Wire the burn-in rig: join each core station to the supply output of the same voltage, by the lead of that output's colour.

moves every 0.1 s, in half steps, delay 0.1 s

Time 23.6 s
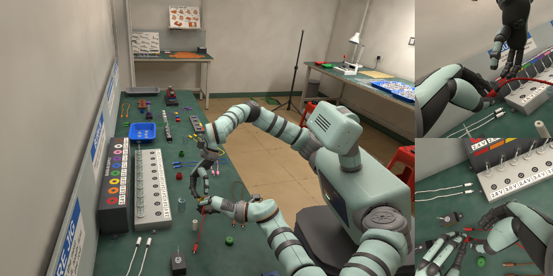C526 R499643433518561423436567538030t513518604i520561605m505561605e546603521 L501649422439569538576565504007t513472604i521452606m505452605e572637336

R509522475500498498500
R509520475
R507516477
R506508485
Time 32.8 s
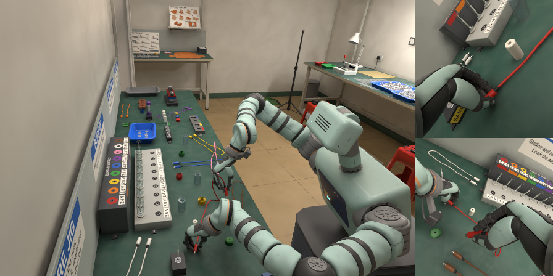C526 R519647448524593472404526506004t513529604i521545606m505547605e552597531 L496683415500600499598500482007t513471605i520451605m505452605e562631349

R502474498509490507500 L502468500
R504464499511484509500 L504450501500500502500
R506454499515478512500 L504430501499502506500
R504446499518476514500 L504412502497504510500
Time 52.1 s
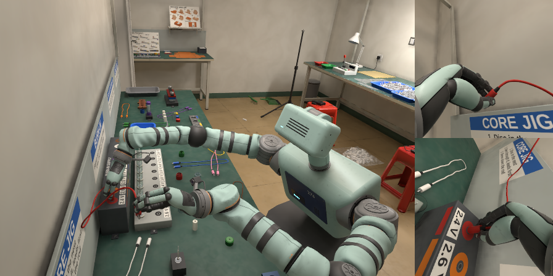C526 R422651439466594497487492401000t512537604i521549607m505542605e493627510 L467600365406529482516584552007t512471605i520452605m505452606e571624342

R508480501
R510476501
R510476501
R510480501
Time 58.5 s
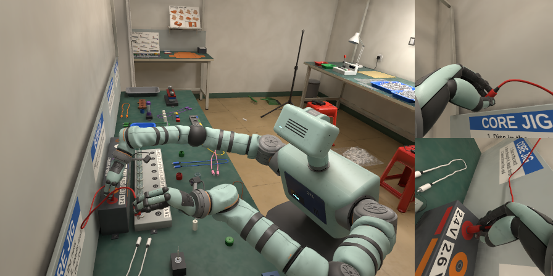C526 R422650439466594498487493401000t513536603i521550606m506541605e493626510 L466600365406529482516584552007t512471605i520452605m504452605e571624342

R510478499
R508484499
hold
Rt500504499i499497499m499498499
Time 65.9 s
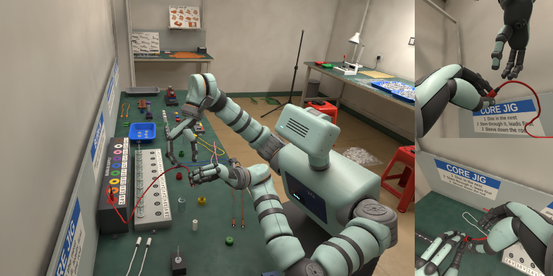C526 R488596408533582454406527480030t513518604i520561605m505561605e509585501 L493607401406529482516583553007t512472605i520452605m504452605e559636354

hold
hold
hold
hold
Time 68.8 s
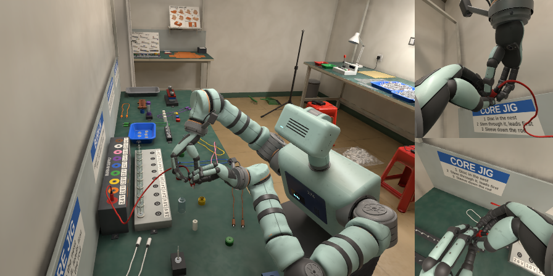C526 R491606403534582454406527479013t513525604i520552605m505550605e507587499 L493607401406529482516583553007t512472605i518452605m504453605e559636354

Rt499504500i500495500m500495500
Rt500504500i500495500m500495500
Rt500501500i500499500m500499500
Rt501504499i499498499m500498499
Rt501509497i499496498m500496497
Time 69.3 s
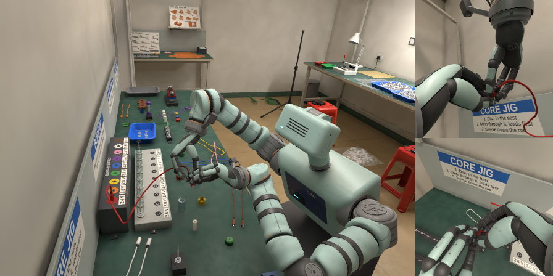C526 R491606403534582454406527479007t513527605i520549606m505546606e507587499 L493607401406529482516583553007t512472605i518452605m504453605e559636354

Rt501512496i499494498m500494497
Rt501511496 Lt501482493i500509496m501507497
Ri498493497m499494497
Rt501511497i498493498
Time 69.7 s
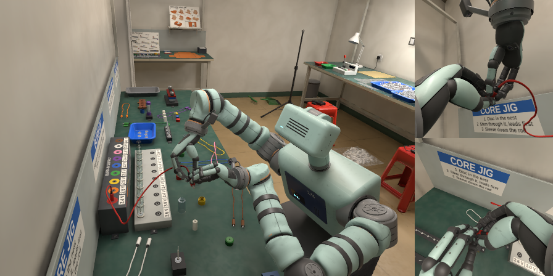C526 R491606403534582454406527479005t513529604i520548605m506546605e507587499 L493607401406529482516583553007t512472605i519452605m505453605e559636354

hold
Ri499494498
Lt501486495i498508497m499505498
Lt500494498i499503499m500502499
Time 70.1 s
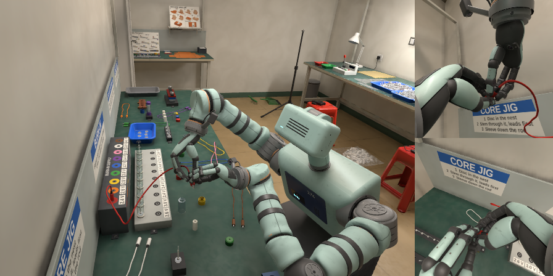C526 R491606403534582454406527479005t513529604i520548605m505545605e507587499 L493607401406529482516583553007t512472605i520452605m506452605e559636354

Lt500501500i500499500m500499500
Lt500501500m500499500
Lt500501500i500498500m500498500
Lt500502500i500498500m500498500
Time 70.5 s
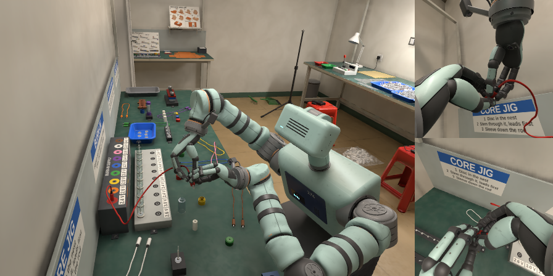C526 R491606403534582454406527479004t513529604i520548605m505545605e507587499 L493607401406529482516583553011t512474605i520450605m506451606e559636354

Lt500504500i500495500m500494500
Lt500505500i500494500m500493500
Lt500502500i500496500
Lm499498500
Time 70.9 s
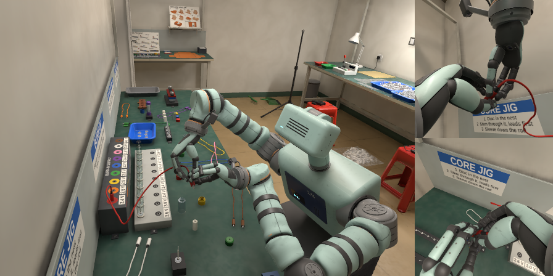C526 R491606403534582454406527479004t513529604i520548605m505545605e507587499 L493607401406529482516583553021t512478605i520445605m506445606e559636354

hold
L510496501
L518492502
R501498504502498502500 L531488506
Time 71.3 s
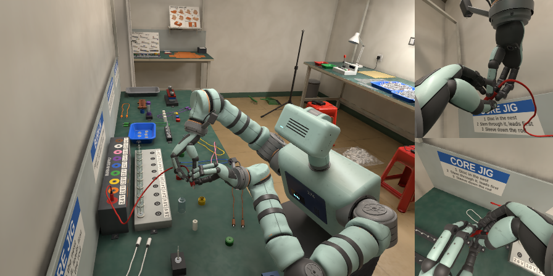C526 R491606403534582454406527479004t513529604i520548605m505545605e507587499 L494606401406529482516583553021t512478605i520444605m505444606e559637354

R496502512503496504500 L541486507500500498500
R488514531507488511500 L542488499499502492500e504510497
R475526551512480520500 L540494489500504486500e512506487
R464538574519472527500 L534502474499504478500e519510476
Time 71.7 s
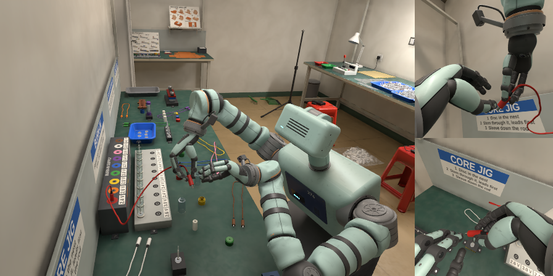C526 R488609408531586460406522474004t513529604i520548605m505545605e505589505 L502604401407533483520583552021t512478605i520444605m505444606e560640354

R456548589524466531500 L525510461500506470500e524508467
R454552595526464534500 L520514454501508464500e531504462
R454552595526462536500 L518516450501508462500e533502460
R456550595524462535500 L520514450501508462500
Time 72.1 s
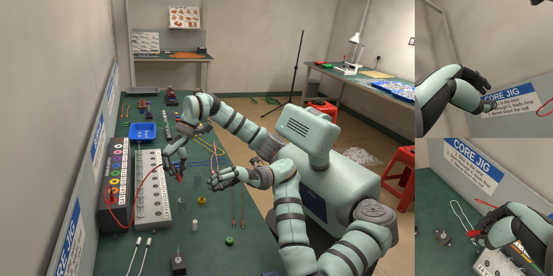C526 R477620428516597482412506452004t513529604i520548605m505545605e504598521 L507608392417555488542575551021t512478605i520444605m505444606e566641346

R456552595526464536500 L520516452499510462500
R456552595526464534500 L520516452499510460500
R455554597526462534500 L520516450501508460500
R455554597526462536500 L518516452501508462500
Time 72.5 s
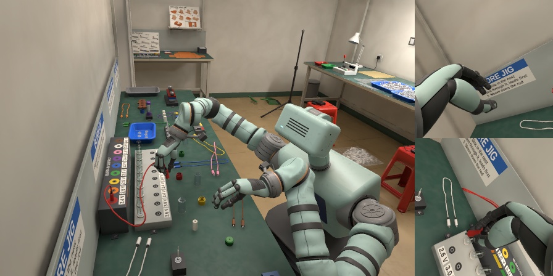C526 R466633450492600501429495430004t513529604i520548605m505545605e507608538 L512613382436577494566559547021t512478605i520444605m505444606e574638338

R456554595526464536500 L518516452501510462500
R463558582522468529500 L518516450501510462500
R472564565517476522500 L518518450499508462500
R483572540510484515500 L517520450499508462500
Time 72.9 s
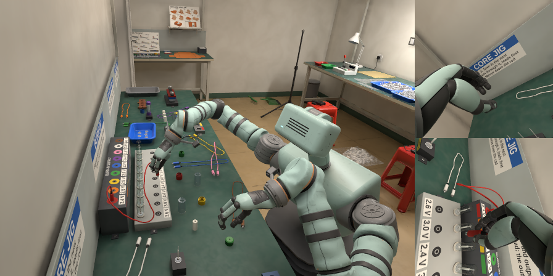C526 R456646470466593512451494413004t513529604i520548605m505545605e516613551 L516618371461592498583536541021t512478605i520444605m505444606e582634332

R494574517505492507500 L517518450501510462500e519492490
R499566506 L516518452501510462500e515492492
R502554500 L516518456498508466500
R504536499 L512514467499506474500
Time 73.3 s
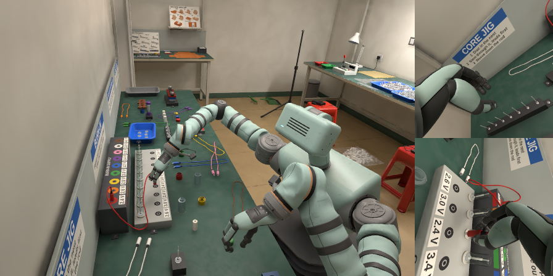C526 R454662474461591514456495410004t513529604i520548605m505545605e516615553 L520624360489599500593510535021t512478605i520444605m505444606e587631330

R502516500 L509504479500504484500
R502506500 L507500489499502492500
L504498497
hold
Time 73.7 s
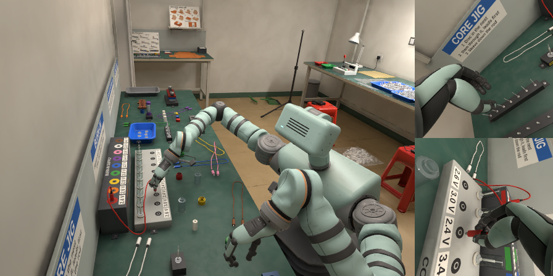C526 R454666474461591514456495410004t513529604i520548605m505545605e516616553 L522625356500600500595500532021t512478605i520444605m505444606e589629329

hold
hold
hold
R502494500
hold
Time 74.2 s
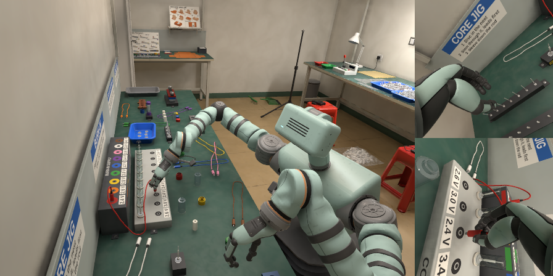C526 R454666474461591514456495410004t513529604i520548605m505545605e516616553 L522625356500600500595500532021t512478605i520444605m505444606e588630329

hold
hold
R504500501500500498500
R506504501499500494500
R506508499
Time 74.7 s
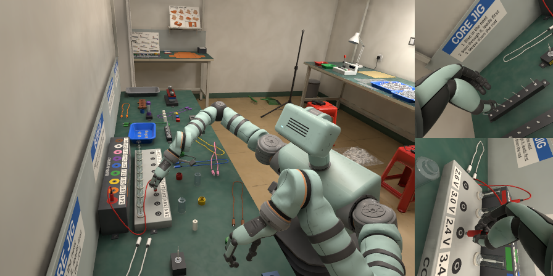C526 R454667474463592513456496410004t513529604i520548605m505545605e516616553 L522625356500600500595500532021t512478605i520444605m505444606e588630329

R504508499501500496500
R504508501
R504506501
hold
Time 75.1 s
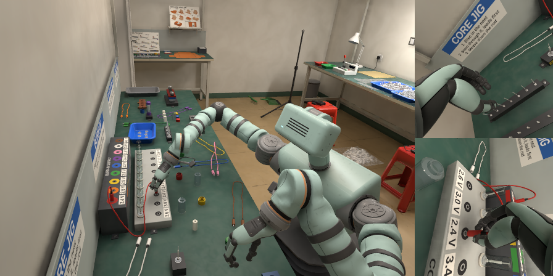C526 R455669474465593514456496410004t513529604i520548605m505545605e515616552 L522625356500600500595500532021t512478605i520444605m505444606e588630329

hold
hold
R498500502497500494500t502513495i498492497m500493497
R496500501498500486500t502514495e490494487
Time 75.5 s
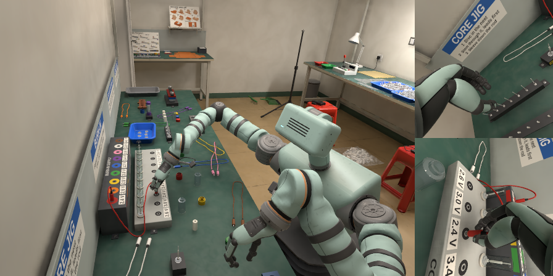C526 R455669474467593513456497410004t512530604i520548605m505545605e515616552 L522625356500600500595500532021t512478605i520444605m505444606e588630329

R498502498509500491500
R501504492520500503500
R506504497512500518500
R511504505494500528500
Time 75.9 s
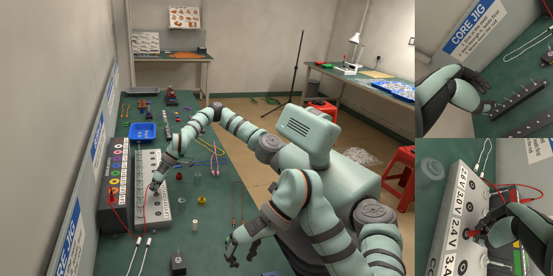C526 R455670473465591520456503410003t512530604i520548605m506544605e513616550 L522625356500600500595500532021t512478605i520444605m505444606e588630329

R509504511478500515500
R500504514472498494500
R491504509487500478500
R486504500506500470500
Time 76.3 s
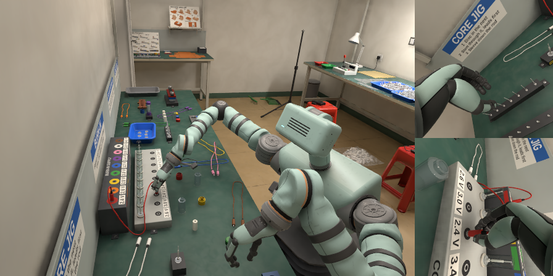C526 R455670475466594508456491411003t512530604i520548605m505544605e517616554 L522625356500600500595500532021t512478605i520444605m505444606e588630329

R493506491520498484500
R501506490526498503500
R506504499511500511500
R505504507491502511500
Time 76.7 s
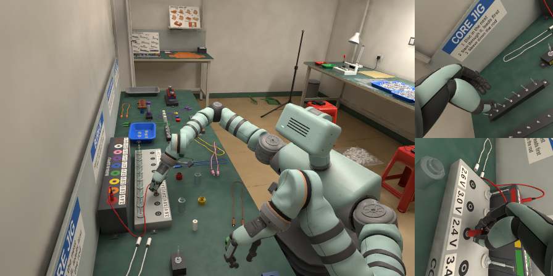C526 R454670473468593519456503410003t512530604i520548605m506544605e513616550 L522625356500600500595500532021t512478605i520444605m505444606e588630329

R503504508489500507500
hold
R500504502498500500500
hold
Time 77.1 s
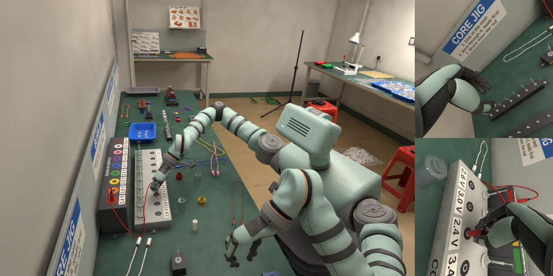C526 R455670474465593514456497410003t512530604i520548605m505544605e515616552 L522625356500600500595500532021t512478605i520444605m505444606e588630329

hold
R499504506499500494500t502515495m499493497
R497504506498500488500i498491497
R496506499509500491500
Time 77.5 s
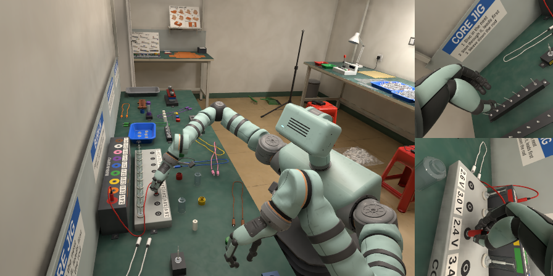C526 R454670474470594512456498410003t512530604i520548605m505544605e515616552 L522625356500600500595500532021t512478605i520444605m505444606e588630329

R501506494520500503500m500493496
R506506499512502518500
R509506505494500528500
R507506511478498515500
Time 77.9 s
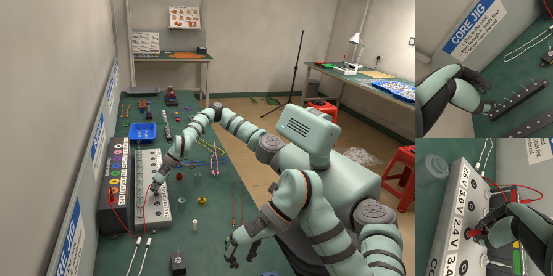C526 R455671473460590518456498410003t512530604i520548605m506543605e515616552 L522625356500600500595500532021t512478605i520444605m505444606e588630329

R500504514472498494500
R491504509487500478500
R488504500506500470500
R495504493522500483500
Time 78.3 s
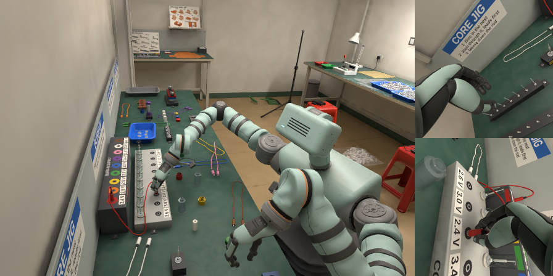C526 R454671474471595509456495411002t511530604i520548606m506542604e515616552 L522625356500600500595500532021t512478605i520444605m505444606e588630329

R503504492528500504500
R508504497515500522500
R511504505496500530500
R507504511478500515500
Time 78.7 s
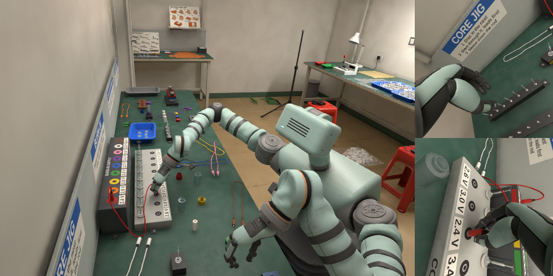C526 R455671473460590518455498410001t511530604i520548606m506541603e515616551 L522625356500600500595500532021t512478605i520444605m505444606e588630329

R500504512472498498500
R497504506491500489500
R496502499512500487500
R499502496513500494500
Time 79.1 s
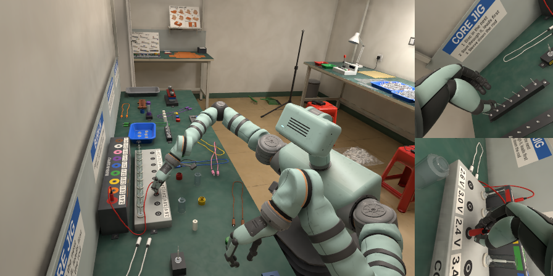C526 R455671474465593512456494411001t511531604i520549606m506540603e516616553 L522625356500600500595500532021t512478605i520444605m505444606e588630329

R500502500
hold
hold
R500500502
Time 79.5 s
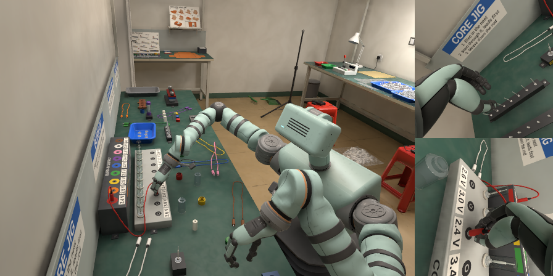C526 R455671474465593514456496411000t510531604i520549606m506540603e515616552 L522625356500600500595500532021t512478605i520444605m505444606e588630329

R500498500t504514495
Rt503509497i499493498m499501500
Rt503500500i500501499m500508502
Rt502493500i500506499m501514502
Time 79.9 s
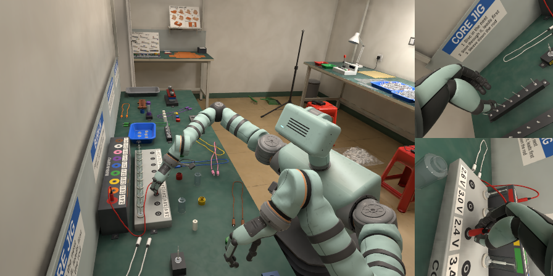C526 R454671474465593514455497411002t511531604i520550606m505543603e515616552 L522625356500600500595500532021t512478605i520444605m505444606e588630329

Rt502492501i500506500m500514502
Rt502492501i500505500m500508501
Rt501497500i500502500
Rt500499500
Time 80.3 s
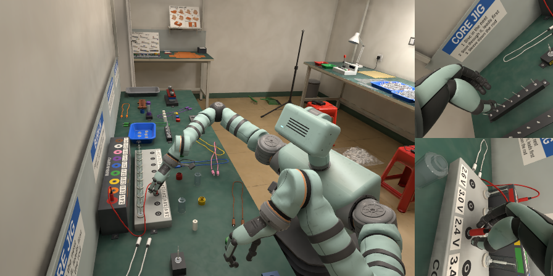C526 R454671474465593514455497411020t513523604i520555605m505555605e515616552 L522625356500600500595500532021t512478605i520444605m505444606e588629329

hold
hold
R502488498
R502478498
R500474498
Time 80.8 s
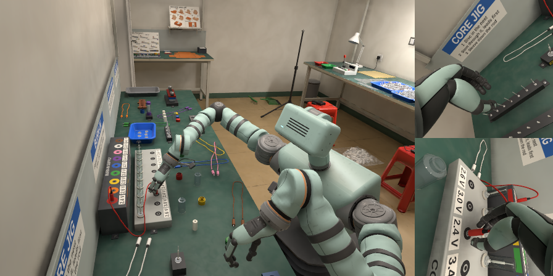C526 R454669474465593514455497411020t513523605i520555605m505555605e515616552 L522625356500600500595500532021t512478605i520444605m505444606e588629329

R500476498
R500484498
hold
hold
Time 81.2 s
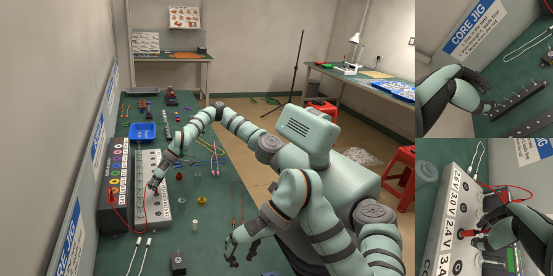C526 R454667473465593514455497411020t513523605i520555605m505555605e515616552 L522625356500600500595500532021t512478605i520444605m505444606e588629329

Rt500503500i500498500m500497500
Rt500505500i500495500m500495500
Rt500505500m500495500
Rt500505500i500495500m500495500
Rt500505500i500495500m500495500
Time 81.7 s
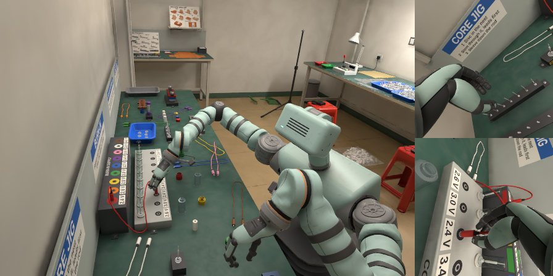C526 R454667473465593514455497411009t513528605i520550605m506550605e515616552 L522625356500600500595500532021t512478605i520444605m505444606e588629329

Rt500505500i500495500m500494500
Rt500505500i500495500m500494500
Rt500500499i500496500m500494500
Ri500500499m500494500
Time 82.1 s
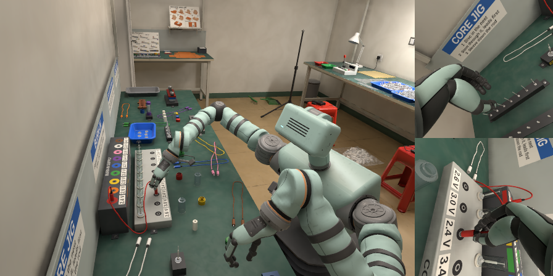C526 R454666473465593514455497411001t513531605i520546606m506543606e515616552 L522625356500600500595500532021t512478605i520444605m505444606e588629329

Rt500504499i499497499m500499499
Rt501509498i499496498m499499498
Rt501511497i499494498m499498497
Rt501508498i499495499m500499499
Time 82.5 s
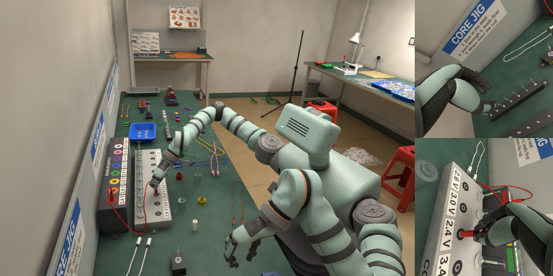C526 R454667473465593514455497411000t512533604i520546606m505541604e515616552 L522625356500600500595500532021t512478605i520444605m505444606e588630329

R502502500
R502506502m500499500
Rt501507498
R500506502500500498500
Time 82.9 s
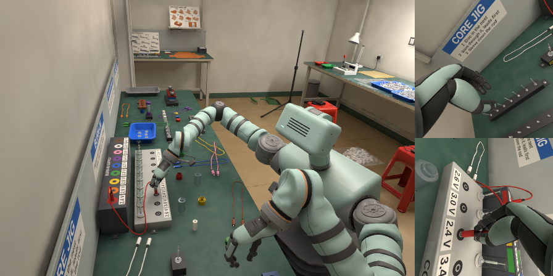C526 R454667473465593514455496411000t512533604i520546606m505541605e515616552 L522625356500600500595500532021t512478605i520444605m505444606e588630329

Rt501508498m500498499
hold
R501504504
R501506506i499494498
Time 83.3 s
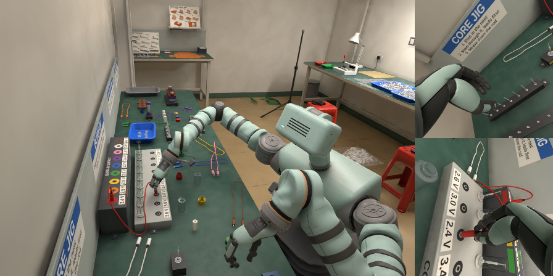C526 R454667473465593514455496411000t512533605i520546606m505541605e515616552 L522625356500600500595500532021t512478605i520444605m505444606e588630329

R501508508m500497499
R503510510
R503512510
R501518510
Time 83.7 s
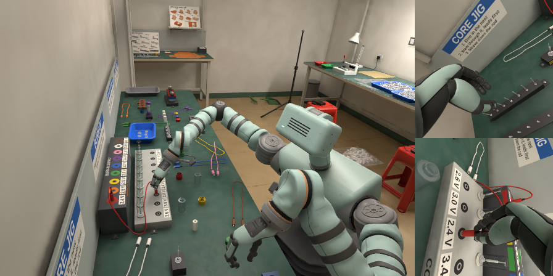C526 R455667474465593513455496411000t511533605i521546606m506540605e516616553 L522625356500600500595500532021t512478605i520444605m505444606e588630329

R497522510t502510497i498493498
R493526509t502512496m499497498
R491522509
R493524507t503513495i498492497m499496498
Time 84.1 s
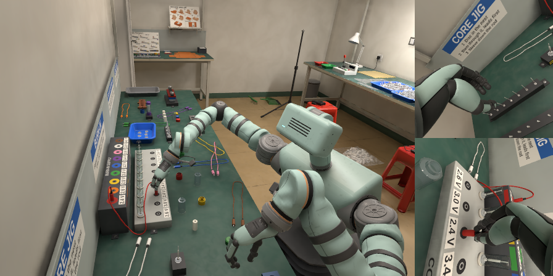C526 R454668474465593513456495410000t511533605i520545606m505539604e516616552 L523625356500600500595500532021t512478605i520444605m505444606e588630329

R495526505
R499528508
R502528512
R500528518
